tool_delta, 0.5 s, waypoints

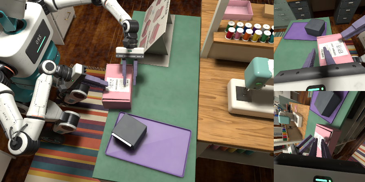R -173 880 535, 79 62 6, -62 79 -4, 15. L -57 912 567, -4 70 -71, -100 -1 6, 36. Base. Camera 1016, -2 87 49, 100 2 0

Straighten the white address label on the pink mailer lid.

R576468471486488496500 L499543500500499500500 B500500500
